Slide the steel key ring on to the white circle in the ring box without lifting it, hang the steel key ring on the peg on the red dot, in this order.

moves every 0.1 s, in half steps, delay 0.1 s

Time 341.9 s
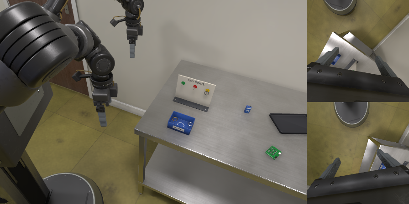C542 R470638384500600500498500600110e460543325 L487628481500600500498500600110e430546506

hold
B501500496
B505500485
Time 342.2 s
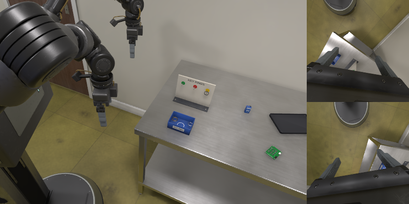C542 R470638384500600500498500600110e460543325 L487628481500600500498500600110e430546506

B510500470
R505502495 L505500495 B515499456
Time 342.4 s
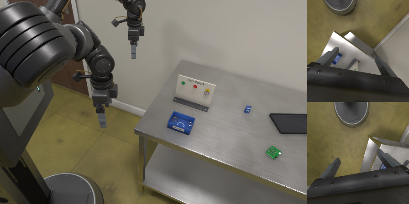C542 R471637382500600500501500600110e460543324 L490628479500600500501500600110e433546505

B519499444
L507500493 B522499435
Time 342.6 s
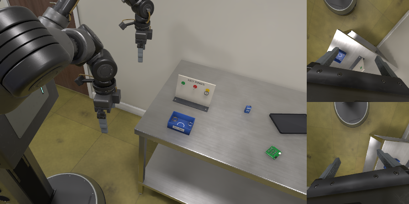C542 R474638374500600500509500600110e459543319 L501628469500600500508500600110e443546501

B523499430
R498498498 B524498426
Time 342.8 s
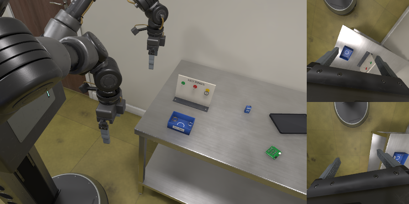C542 R479638364500600500518500598110e458543310 L515628456500600500518500598110e459546493

B524498427
B524498430
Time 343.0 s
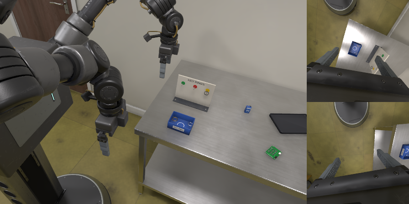C542 R481638352500600500529500596110e455543301 L528628439500600500529500596110e476546483

B521499440
B518499449
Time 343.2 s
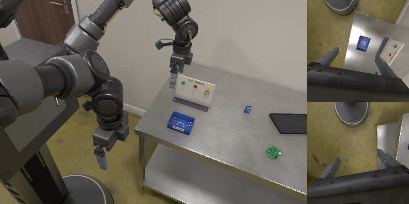C542 R483638340500600500539500592110e451543293 L538628423500600500539500592110e492546471

B513499461
L495498507 B508500474
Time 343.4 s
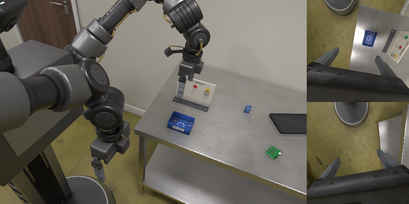C542 R483638333500600500545500589110e448543287 L544628411500600500545500589110e502546461

R497498505 B504500489
R499498506 L495498507
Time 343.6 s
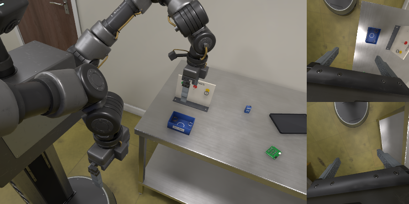C542 R483638329500600500548500588110e446543284 L546628406500600500548500588110e508546456

hold
R500500502 L500500502
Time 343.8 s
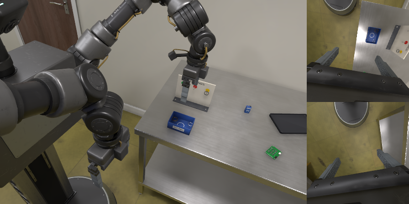C542 R483638330500600500548500588110e446543283 L546628406500600500548500588110e508546455

hold
hold
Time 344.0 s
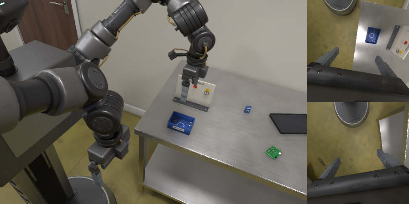C542 R483638330500600500548500588110e446543284 L546628407500600500548500588110e508546456

hold
hold
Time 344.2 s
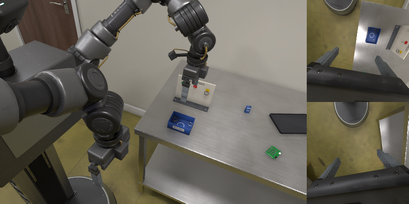C542 R483638330500600500548500588110e446543284 L546628406500600500548500588110e508546456

hold
L509516519497500494460
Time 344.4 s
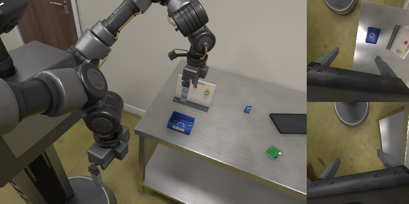C542 R483638330500600500548500588110e446543284 L546628406500600500548500588110e508546455

L519534537496498489460
L527554556493496485460
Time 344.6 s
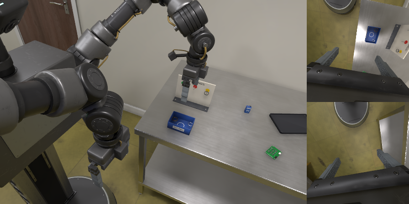C542 R483638330500600500548500588110e446543284 L547630408502600499548500588110e508547457

L531566568491496481500
L533576571488496478460
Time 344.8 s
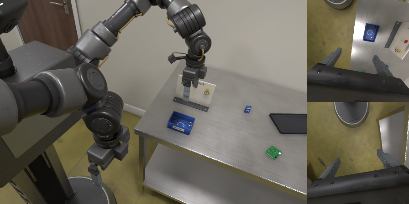C542 R483638330500600500548500588110e446543284 L550635414508600497546499589087e508551463

L533580567487496476460
L530584562490496477460
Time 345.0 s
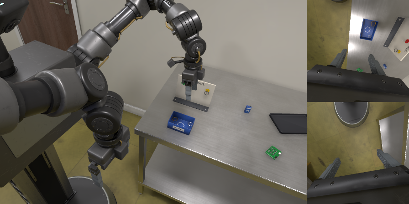C542 R483638330500600500548500588110e446543284 L553643422516598492545500589058e508559473

L527586556490498477462
L525588550490498477500
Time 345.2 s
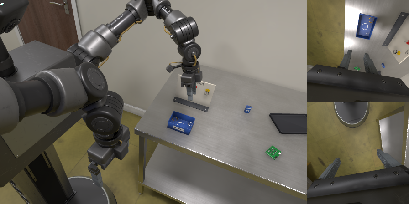C542 R483638330500600500548500588110e446543284 L556652428523597489544500590030e506568482

L523592547490496477500
L520596545490496477500
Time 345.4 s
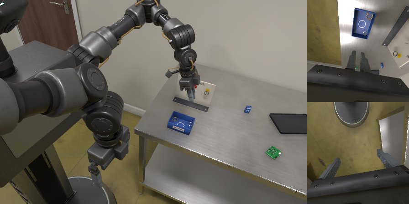C542 R483638330500600500548500588110e446543284 L559661433531594486543500590013e504578489

L517594540490496477500
L513580528491496481500
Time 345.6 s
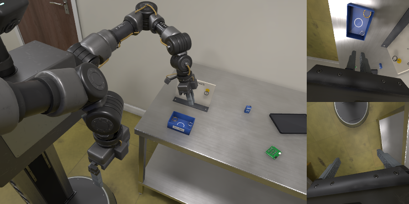C542 R483638330500600500548500588110e446543284 L561671437538591483542500591013e502590496

L509558519493498485500
L506530509
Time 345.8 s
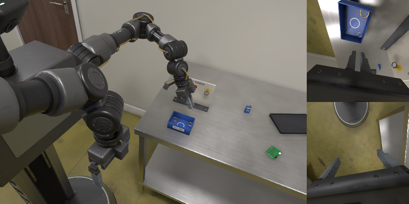C542 R483638330500600500548500588110e446543284 L562679440543588480541500591013e497603501

L502512502
hold
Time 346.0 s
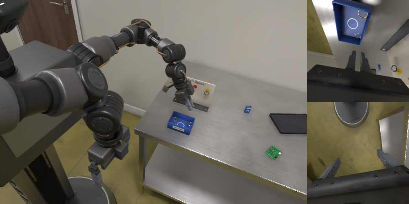C542 R483638330500600500548500588110e446543284 L563681441545587479541500591013e495612503

hold
hold
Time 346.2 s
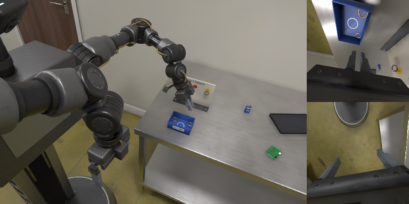C542 R483638330500600500548500588110e446543284 L563682440545587480541500591013e495611503

L495502485
L492512467e533434478
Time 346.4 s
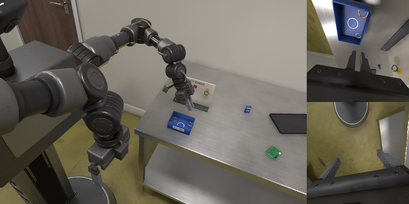C542 R483638330500600500548500588110e446543284 L563682440546587480541500591013e495611503

L493534463e543428466
L497556470498500500500e542456464
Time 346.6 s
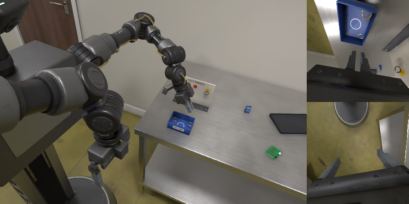C542 R483638330500600500548500588110e446543284 L562683437546587480541500591013e498604501

L504568487
L508572497
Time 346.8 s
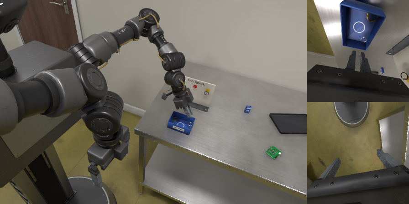C542 R483638330500600500548500588110e446543284 L562689434546587480541500591013e503598497

L511566502
L513552504
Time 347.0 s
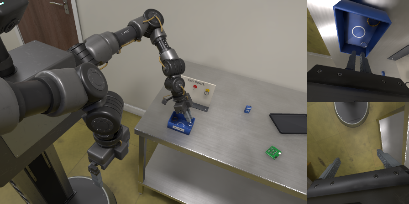C542 R483638330500600500548500588110e446543284 L562697434545587480541500591013e507597493

L511536502
L507526503
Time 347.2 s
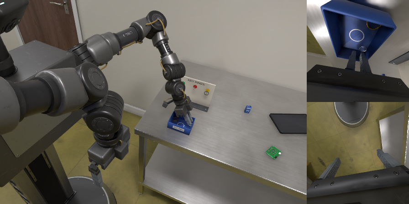C542 R483638330500600500548500588110e446543284 L564702434546587480541500591013e510598490

L502512502
L500504502
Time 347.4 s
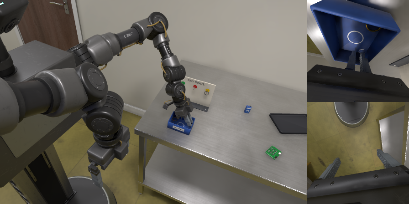C542 R483638330500600500548500588110e446543284 L565704435546587479541500591013e512599489

L500500500
hold
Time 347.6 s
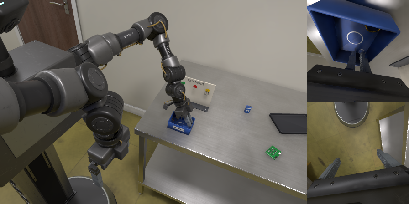C542 R483638330500600500548500588110e446543284 L565704435546587479541500591013e512599489

hold
hold
L500504500
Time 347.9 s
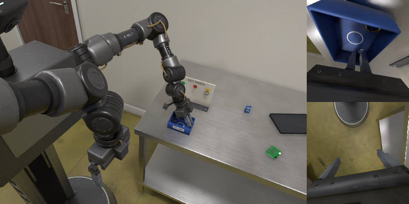C542 R483638330500600500548500588110e446543284 L565704435546587479541500591013e512599489

L500506498e510494488
L500510498e512490486
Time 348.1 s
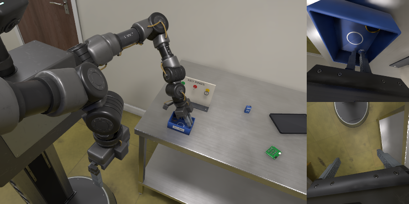C542 R483638330500600500548500588110e446543284 L565705435546587479541500591013e512599488

L500510500e512494486
L498510500e508498490
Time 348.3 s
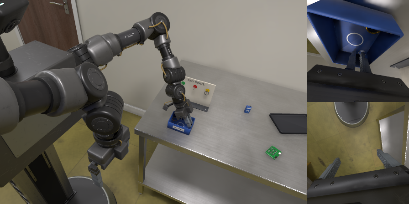C542 R483638330500600500548500588110e446543284 L565706434546586479541500591013e513598487

L500500500
hold
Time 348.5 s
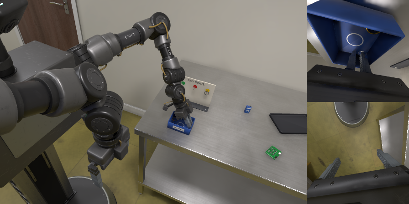C542 R483637330500600500548500588110e446543284 L565706434546586479541500591013e514598486

hold
hold
